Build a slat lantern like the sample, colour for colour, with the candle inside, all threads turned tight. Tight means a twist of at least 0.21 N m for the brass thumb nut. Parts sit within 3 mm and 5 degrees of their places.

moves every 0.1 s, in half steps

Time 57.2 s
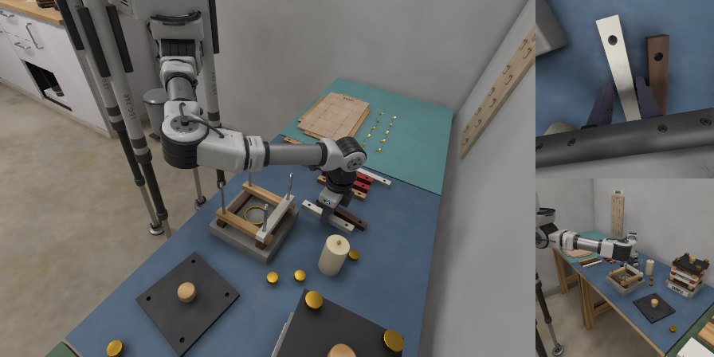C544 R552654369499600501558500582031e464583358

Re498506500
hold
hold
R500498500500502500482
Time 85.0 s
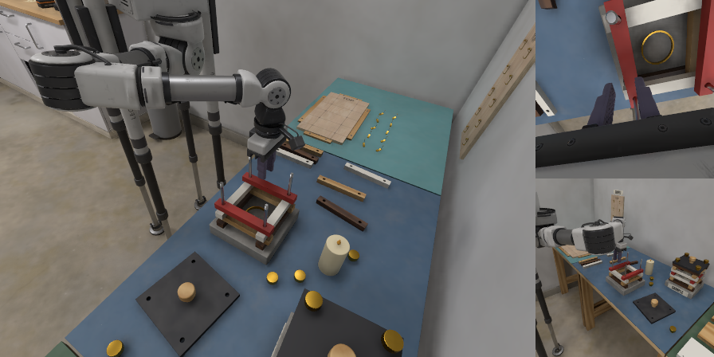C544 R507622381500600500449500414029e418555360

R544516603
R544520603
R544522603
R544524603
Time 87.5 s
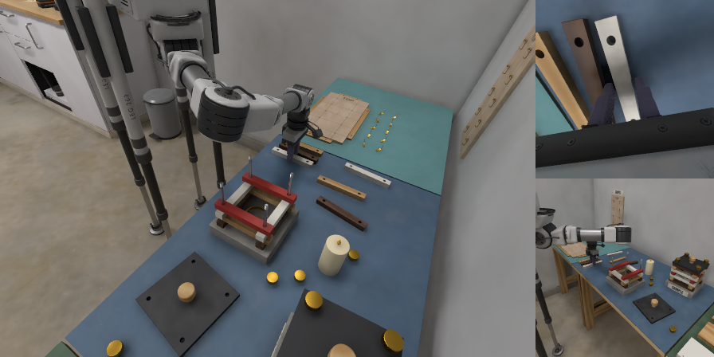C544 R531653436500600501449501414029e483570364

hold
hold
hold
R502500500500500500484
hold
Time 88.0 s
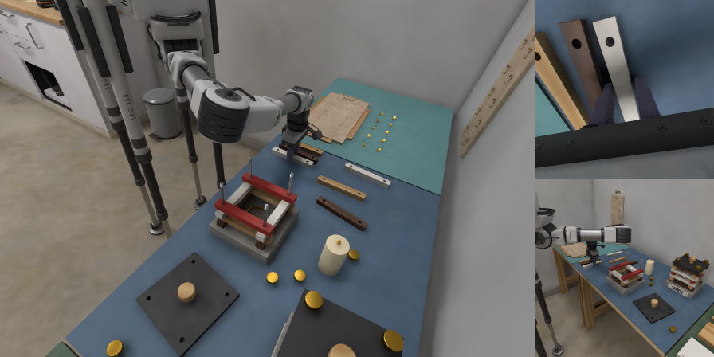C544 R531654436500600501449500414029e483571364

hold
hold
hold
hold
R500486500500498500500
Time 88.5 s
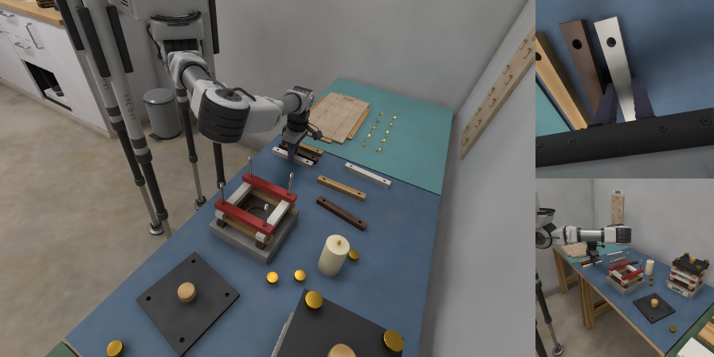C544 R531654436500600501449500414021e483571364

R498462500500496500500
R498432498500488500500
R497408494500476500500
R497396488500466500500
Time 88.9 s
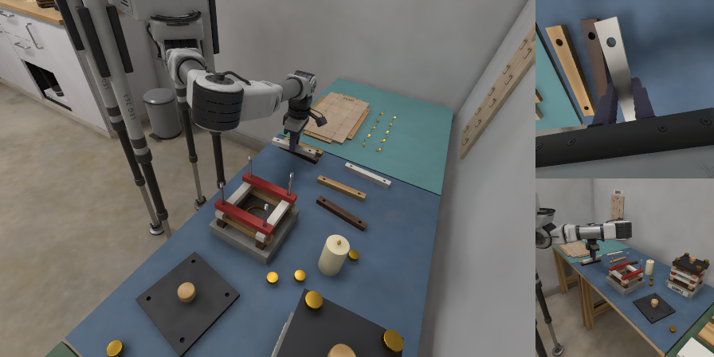C544 R530640435500600501459501409021e480563363

R494394481500462500500
R493402471500460500500e455458490
R490410463500460502500e449466487
R486420454500460502500e445478487
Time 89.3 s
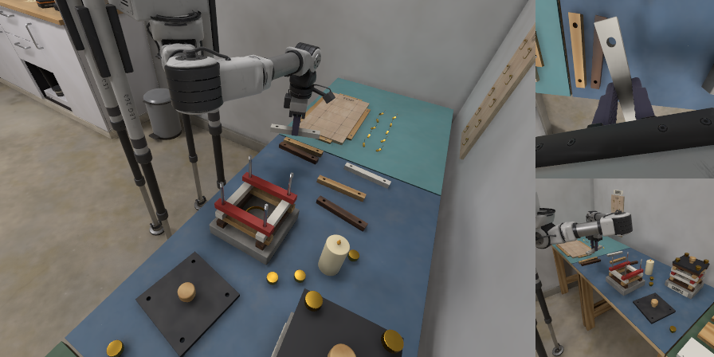C544 R529620429500600501485501401021e472554361

R485426448498460500500
R483436442498460500500
R482446434500460500500
R481458430500460502500
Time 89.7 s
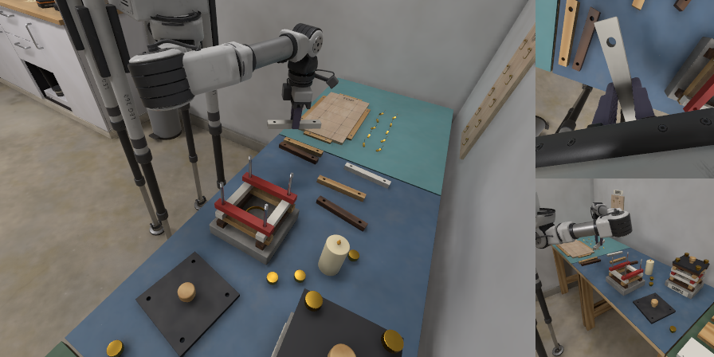C544 R526608417500600501513501401021e459551359

R479466426500460502500
R479472424498460500500
R478480419500460500500
R476488417500460500500
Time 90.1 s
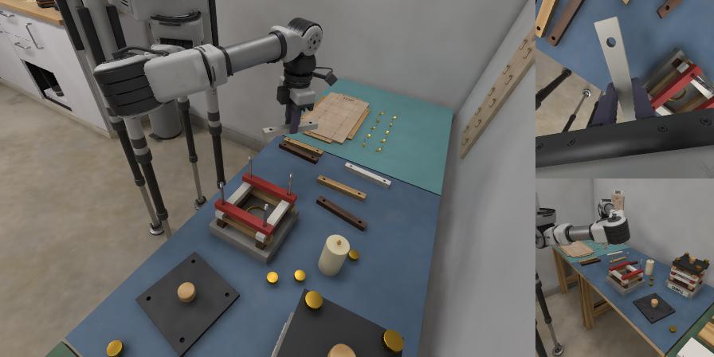C544 R521603402500600501540501408021e446554357

R476492415500460500500
R476496413498460500500e440508502
R476500411498458502500e441490506
R475504407498458500500
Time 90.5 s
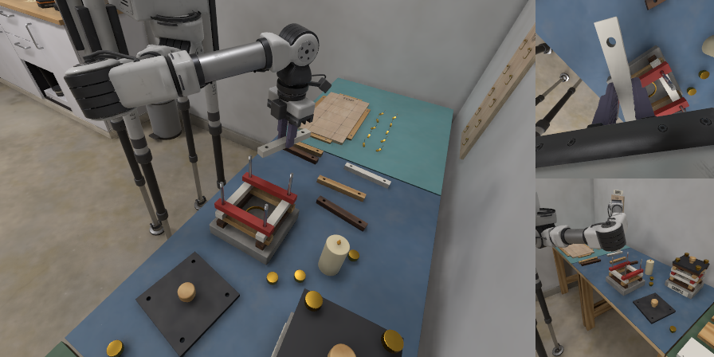C544 R517602384499600501564501423021e434556357

R473506403498460500500
R473510401500462500500
R473512403500464500500e459494510
R476510415500470500500e467482511
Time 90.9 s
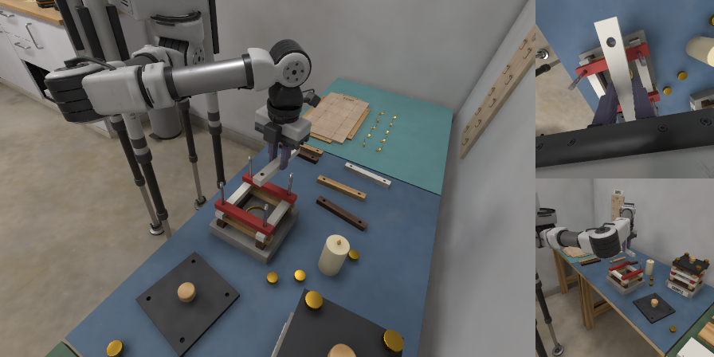C544 R511604365500600501581501442021e424559358

R480504434498478500500
R488502459498486500500
hold
hold
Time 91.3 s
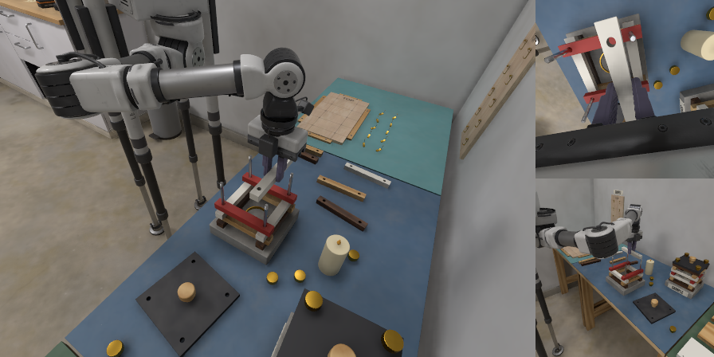C544 R509605358500600501586500449021e420558359

hold
hold
R511500489
R520502480
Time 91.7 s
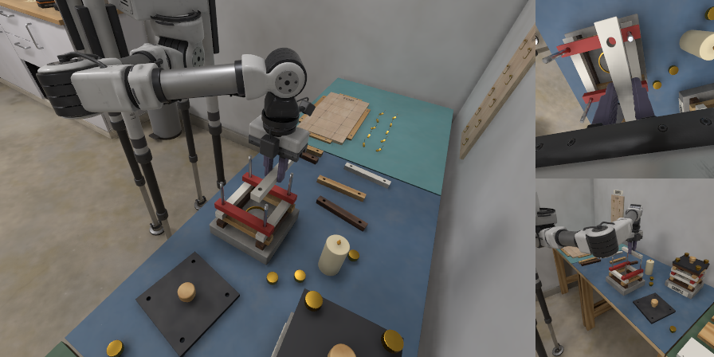C544 R510605356500600501586500449021e421558359

R522504478
R518506484
R509508489
R504512496
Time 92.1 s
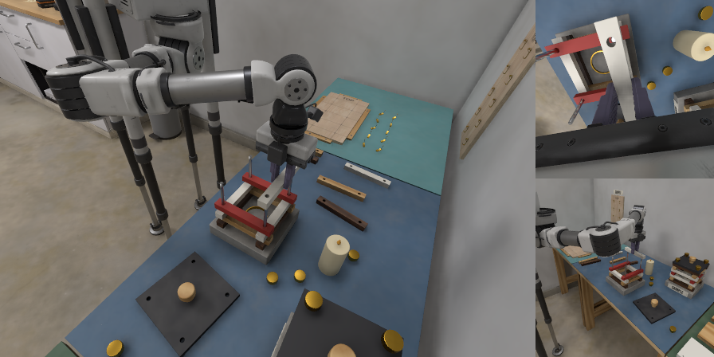C544 R513606353500600501586501449021e425558358

R500516498
R500522500
R500536500
R500550500
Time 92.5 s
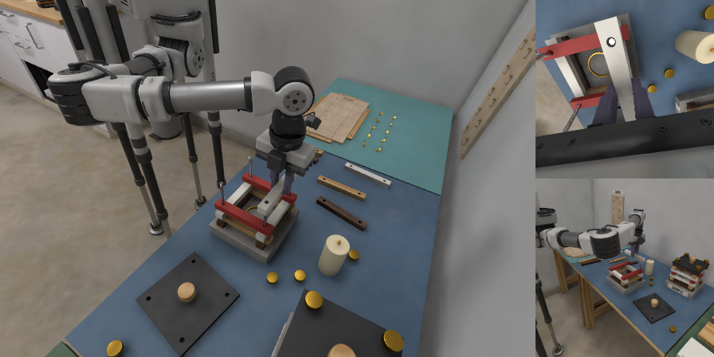C544 R513612354500600501586501449021e424561358

R500566500
R500572500
R500562500
R500544500
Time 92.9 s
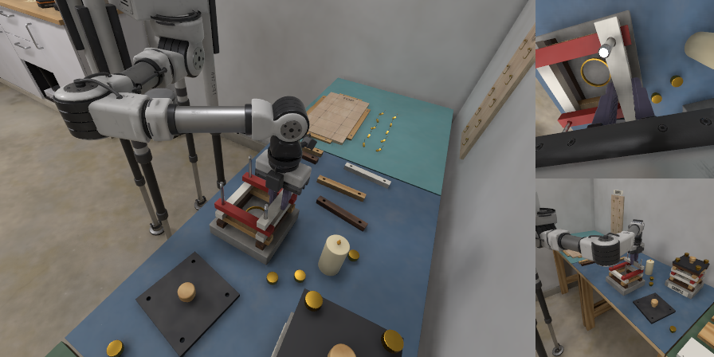C544 R513625354500600501586501449021e424567357

R498524500
hold
R500502500
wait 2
R500502500500500500510
hold
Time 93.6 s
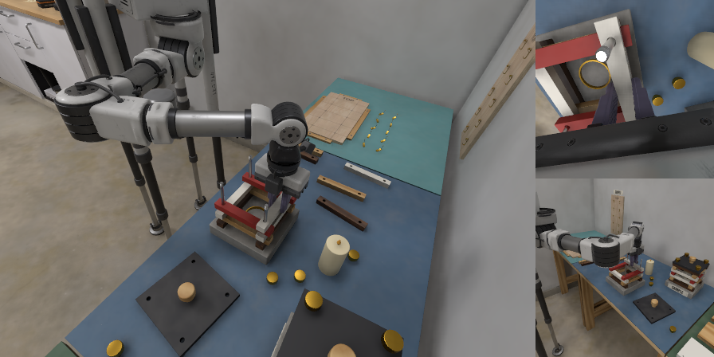C544 R513627354500600501586500449021e424568357

hold
hold
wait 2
R500486500
R500464502500498500500
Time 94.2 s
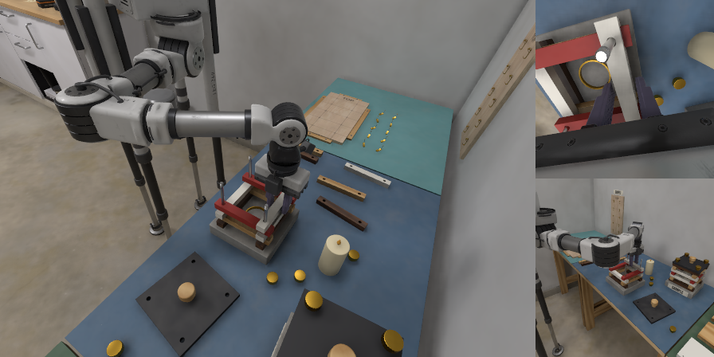C544 R513626354500600501586500449031e424568357

R508438505500492500500
R517414512500482500500
R534408525500474500500
R550414539500470500500
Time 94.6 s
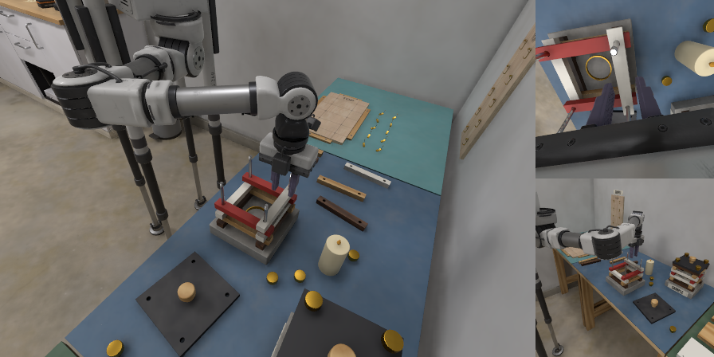C544 R516611356500600501591500458031e427560357

R567432553500468500500
R579448560500466500500
R584466564500464500500
R588480567500464500500
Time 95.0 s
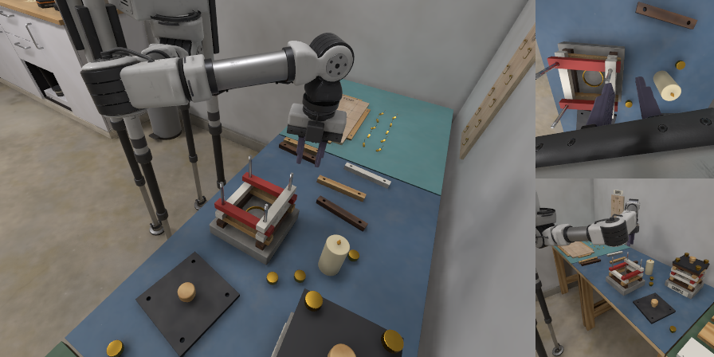C544 R531600367500600500598500480031e443554357

R588492569500462500500
R588502569500462500500
R586512567500462500500
R586518565500460500500e595518519
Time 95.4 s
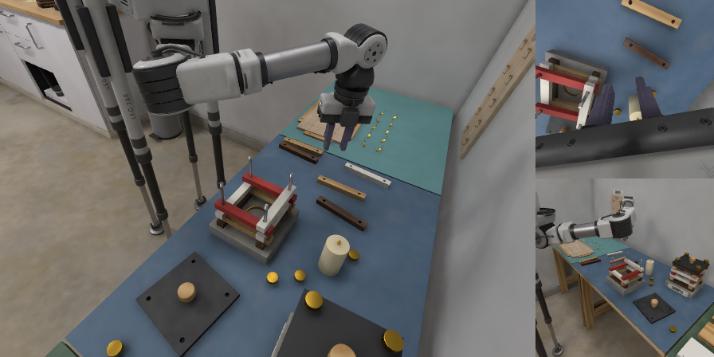C544 R549600381499600500600501507031e463553359

R584524564502460498500
R582530562500462498500
R580534562500462498500
R578542562500462500500
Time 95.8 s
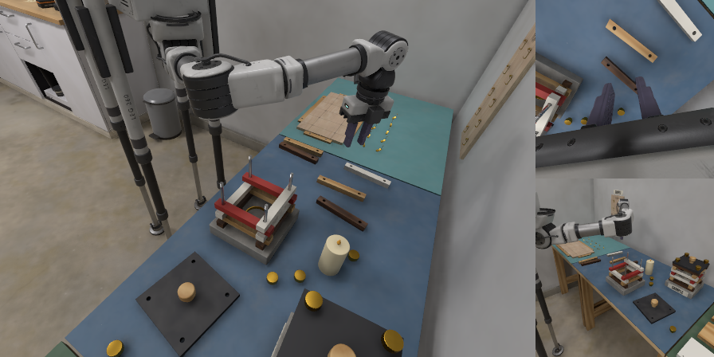C544 R565605393499600501594500533031e481557364

R579548560500460500500
R577556560500462498500
R575562557500462498500
R569570553500464498500
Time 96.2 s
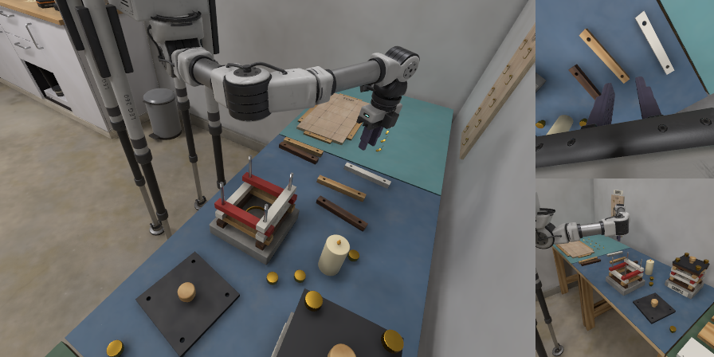C544 R581616405499600501582500557031e497563373

R564578548500464498500
R556588544500468498500
R545590534500470500500
R532588525500476500500
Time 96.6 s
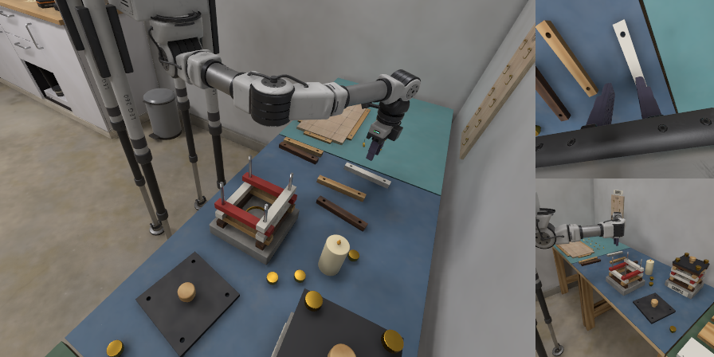C544 R592633414499600501566500575031e508572382

R519576514500480498500
R509560507500486498500
R504538502500492498500
R502518502
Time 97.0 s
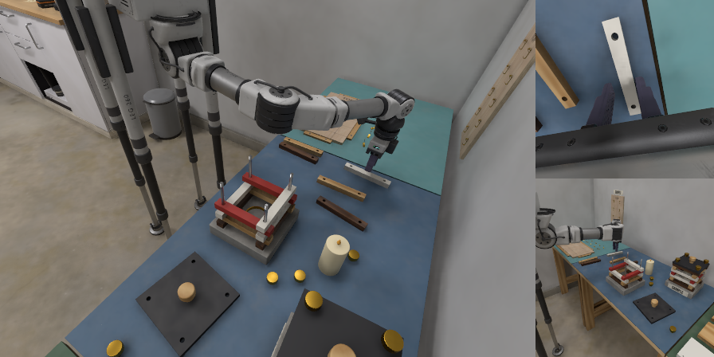C544 R595645416500600501558499582031e511578385

hold
hold
hold
R498516500500498500500
R498534500
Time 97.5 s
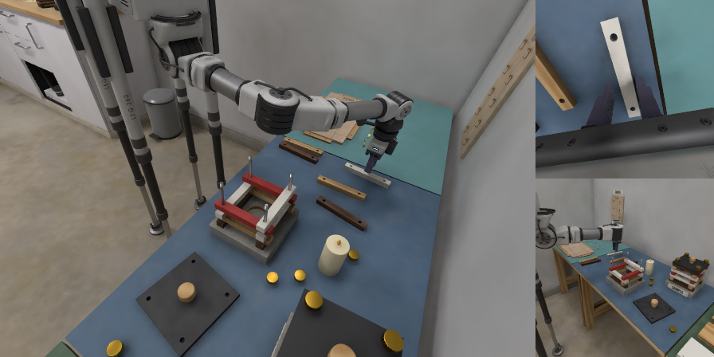C544 R595647416500600501557499582031e511578385

R500546500
R502538500
R500524500
hold
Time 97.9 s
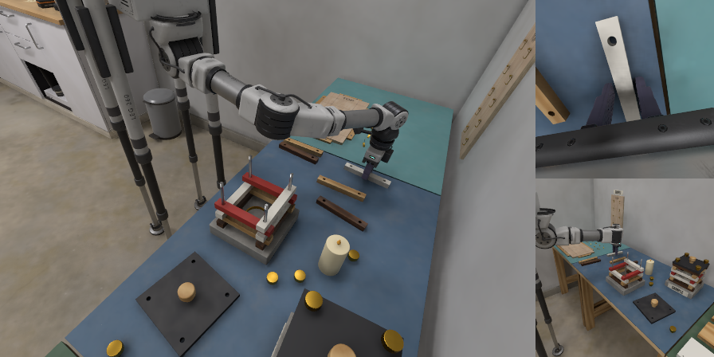C544 R595654416500600501557499582031e511582386

hold
hold
R500500500500500500482
hold
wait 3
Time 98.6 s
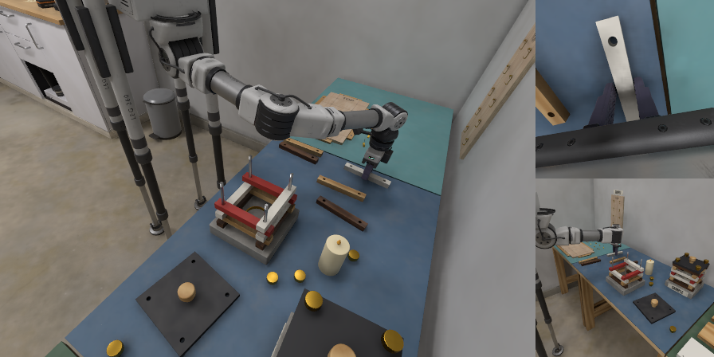C544 R595655416500600501557499582021e511582386

hold
R500496500
R498476498500502500500
R492452497500504500500
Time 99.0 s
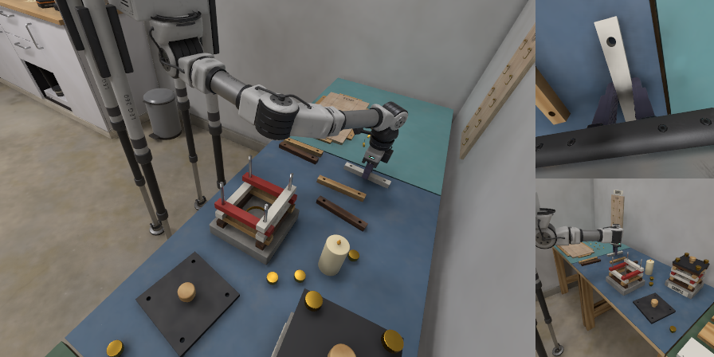C544 R595653416500600501557499582021e511582386

R471430489500512500500
R448422479500520500500
R429422469500528502500e439468442
R419428468500532502500e431470441
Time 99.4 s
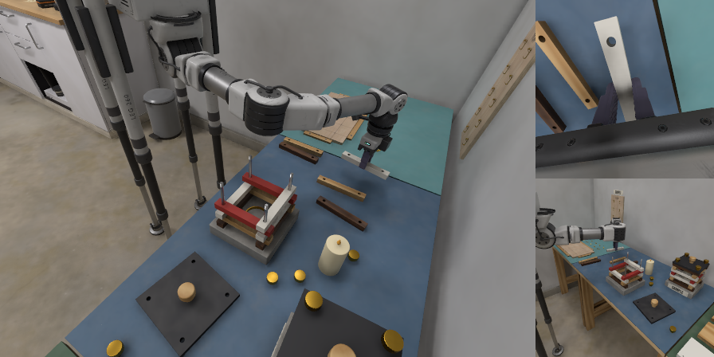C544 R586639413500600501567499574021e503574377

R415434466500534502500
R411436463500534502500
R407438465500536502500
R405442463500538502500
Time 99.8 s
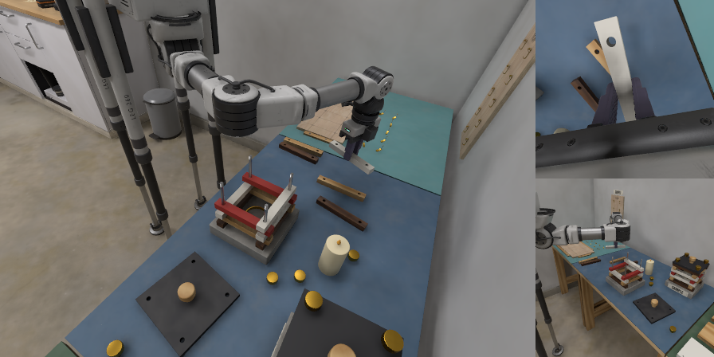C544 R568626406500600500583500556021e487568366

R405446463500540500500
R407448463502540500500
R407450465502540502500
R407452465502540502500
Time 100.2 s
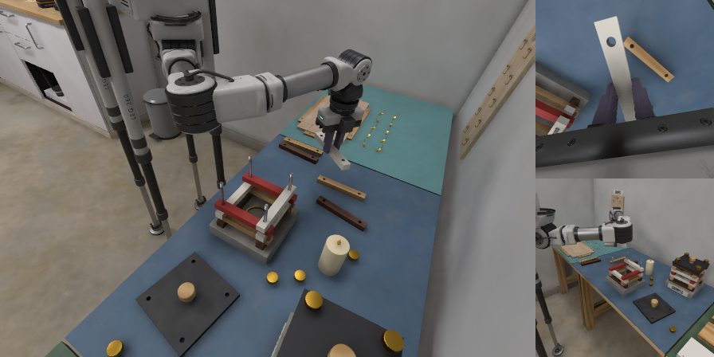C544 R550615399500600501595500532021e469562359

R407454463500540502500
R405456463500540502500
R403458462500540502500
R401460462500540500500
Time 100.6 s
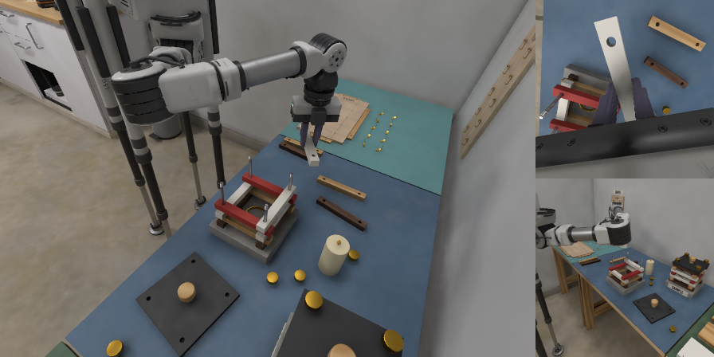C544 R531606391500600501600500505021e449557356

R399462460500540500500
R399466460500538502500
R397470460502538502500
R397474460500536502500e380480531
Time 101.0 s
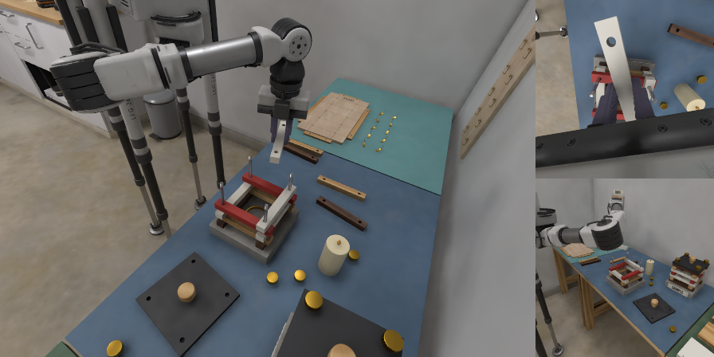C544 R511599384500600501598500478021e426554358

R396482458500534500500e375468546
R395492460500532500500
R405510465500528502500
R422528470500524502500
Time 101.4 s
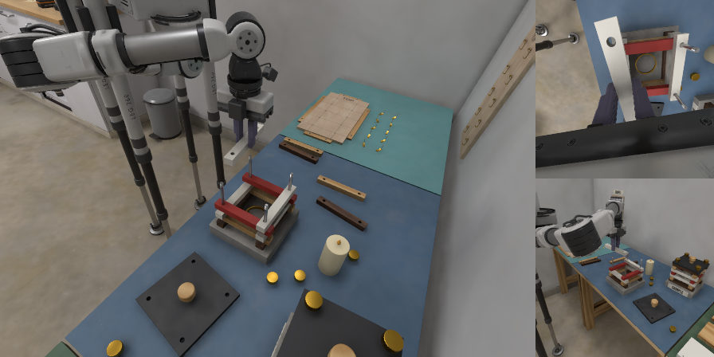C544 R490597376500600501590500457021e402551368

R452540479500516502500
R475540490500512500500
R492526495
hold
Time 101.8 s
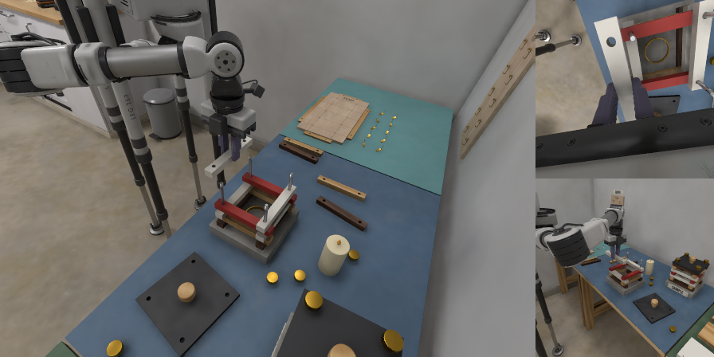C544 R484604373500600501586501449021e394555371

hold
hold
R511502491
R520502482
R522506478
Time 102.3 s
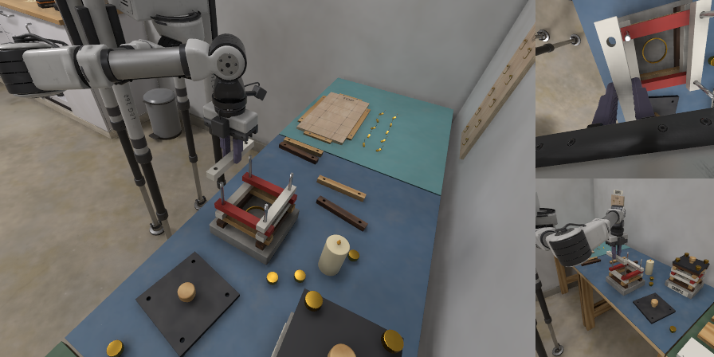C544 R485605371500600501586501449021e396556370

R518506484
R509510491
R504512496
R500516498
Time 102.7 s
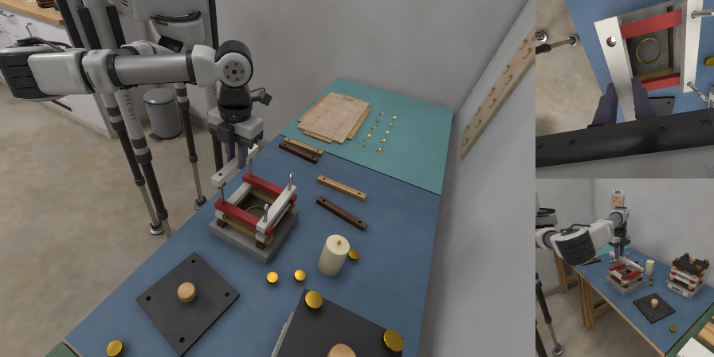C544 R488607369500600501586501449021e398556368

R500522500
R500536500
R500550500
R500566500
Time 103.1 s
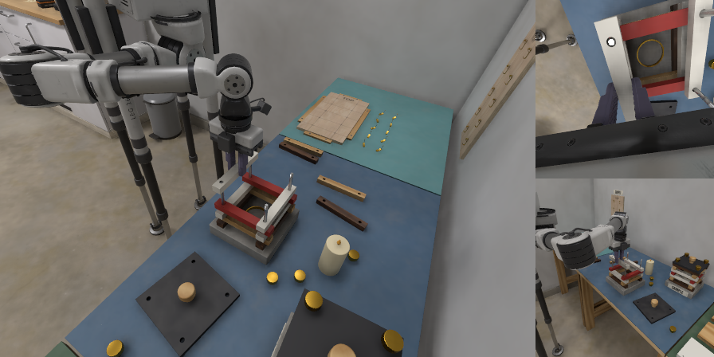C544 R488614369500600501586501449021e398560368

R500572500
R500562500
R500544502
R498524500
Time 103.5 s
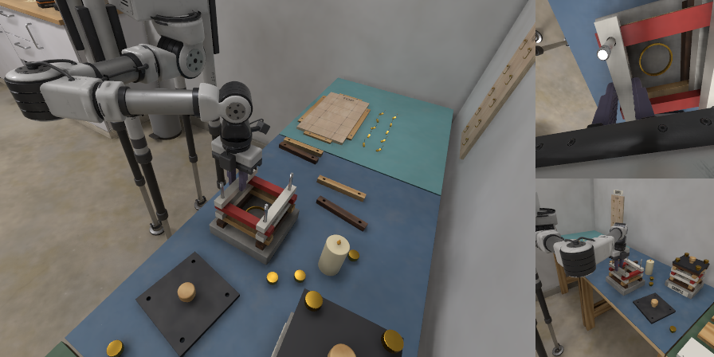C544 R488626369500600501586501449021e398565367

R500508500
hold
hold
R500504500500500500510
hold
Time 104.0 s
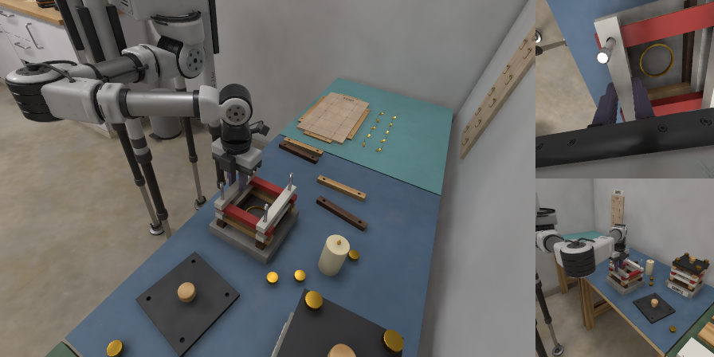C544 R488626369500600500586501449021e398566367

hold
hold
hold
hold
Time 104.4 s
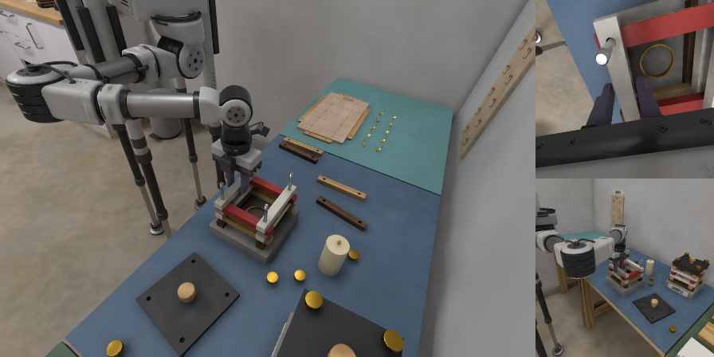C544 R488627369500600500586501449031e398566367

R500488500
R500468500500502500500
R504442500500508500500
R514418505500518500500
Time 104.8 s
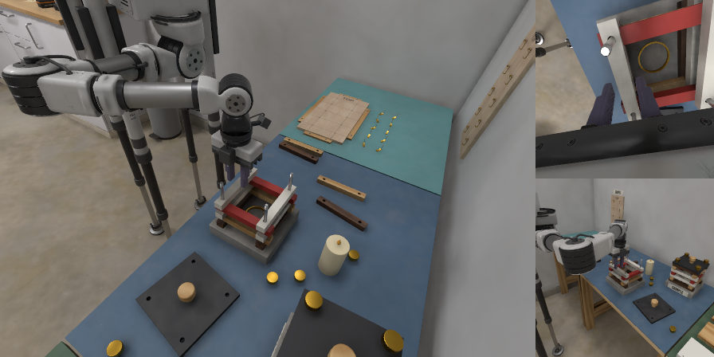C544 R488619369500600500584500446031e398563368

R531406511500528500500
R552410519500534500500
R570426525500536500500
R583446532502538500500
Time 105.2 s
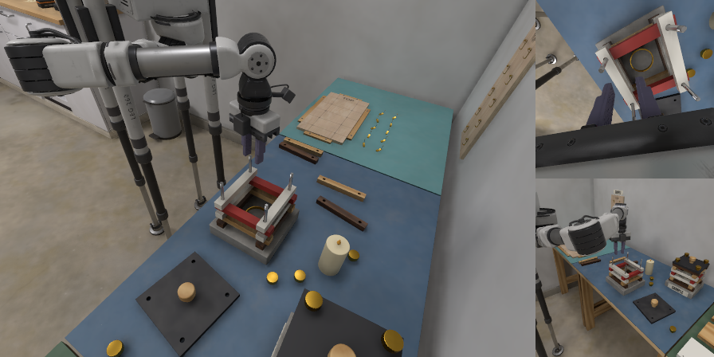C544 R499602373499600500569501428031e408551365

R589464533502538500500
R591480533500538498500
R589494533500538498500
R587504533500538498500
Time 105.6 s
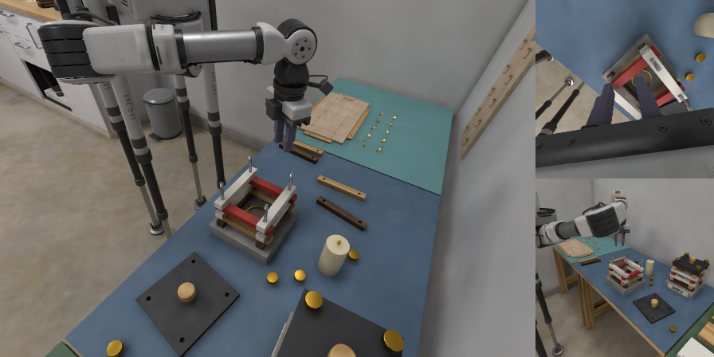C544 R517599380499600501547501412031e427543361

R585510532500538500500
R583516532500538500500
R581522530500538498500
R579530530500538498500
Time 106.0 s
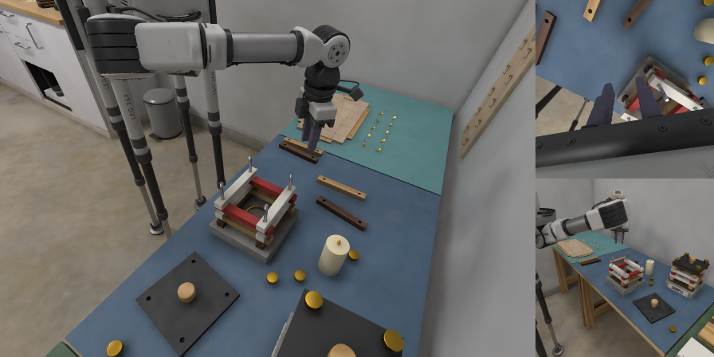C544 R534603386499600501523501403031e445540361

R580534528500538498500
R578540530500538500500
R576546527500538500500
R572552527500538500500
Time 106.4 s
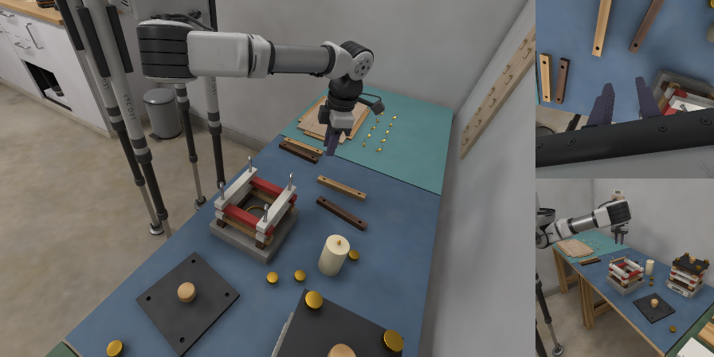C544 R549611391499600501496501400031e463541362

R570560525500540498500
R568568527500540498500
R564576524500538498500
R556586522500536500500
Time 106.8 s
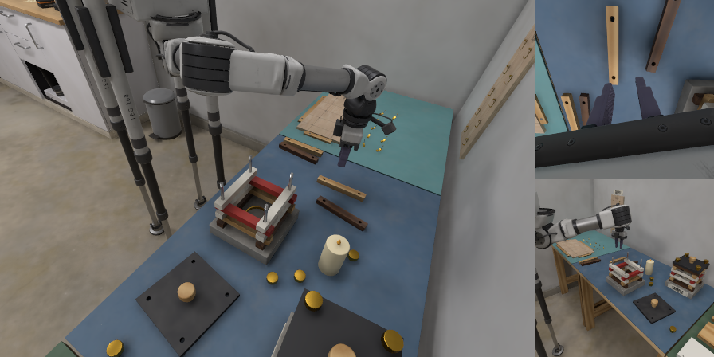C544 R562625396499600501469501405031e478547365

R547590517500534500500
R533588513500530500500
R521576508500524498500
R510560503500518498500
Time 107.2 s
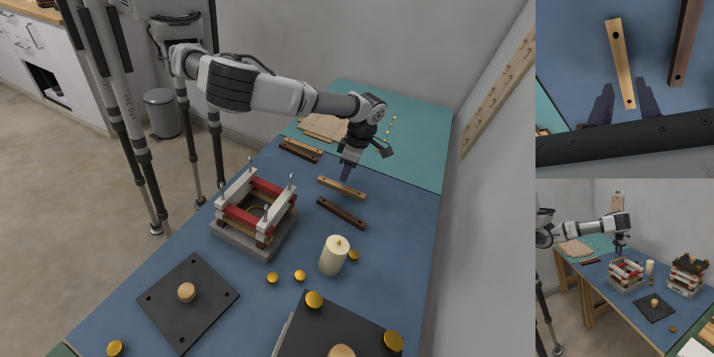C544 R568642399499600501451500413031e488556368

R504540500500510498500
R500520500
hold
hold
hold
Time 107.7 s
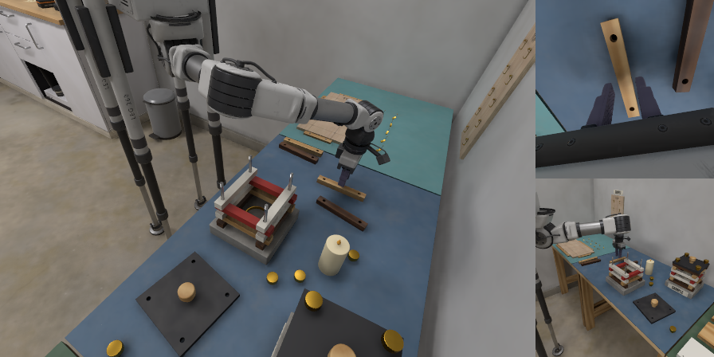C544 R568646399500600501449501414031e488559368

R500518502
R500536502
R500546502
R502540500
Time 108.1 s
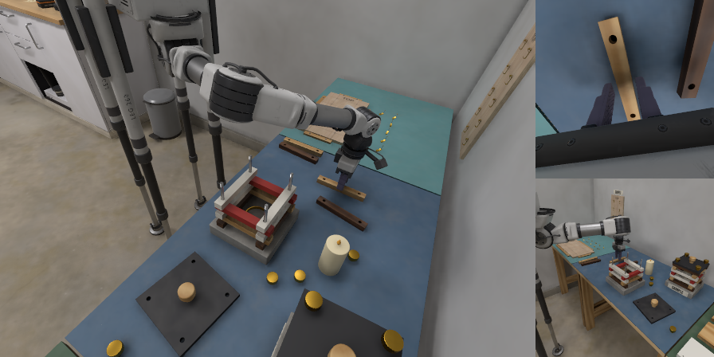C544 R568651399500600501449501414031e489562368

R500524500
hold
hold
R500500500
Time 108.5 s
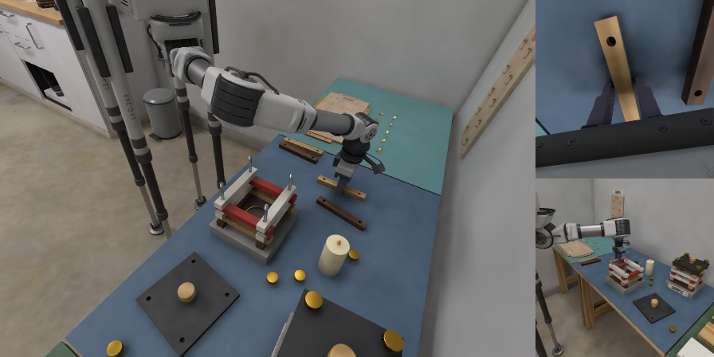C544 R568654399500600501449501414031e490564368

hold
R500500500500502500482
hold
hold
hold
